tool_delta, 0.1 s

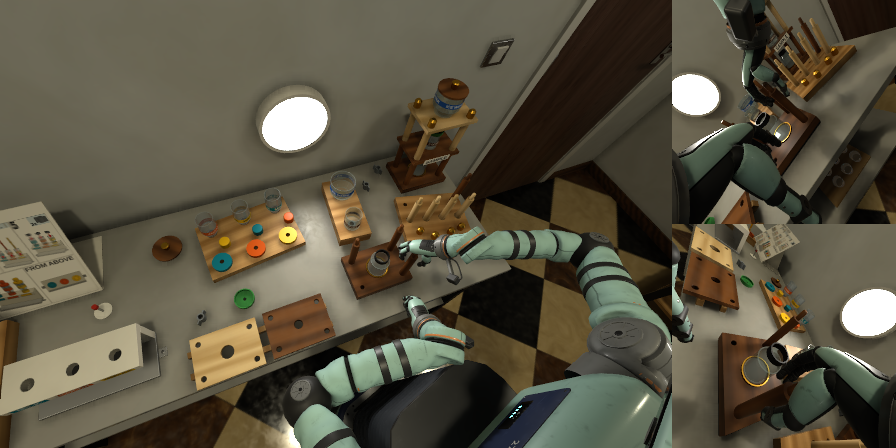R 277 818 356, 0 100 0, -87 1 49, 37, tips 13 14 104, 20 64 105, 5 64 105. L 256 822 196, 0 100 0, 19 0 -98, 61, tips 13 11 103, 13 -89 103, 5 -37 62. Base. Camera 965, 6 87 49, 100 -7 0

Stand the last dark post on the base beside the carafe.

R500500474500500500509t500495500i500505500m500505500 L500500500500500500499t501500501i500500500m500500500 B500500500
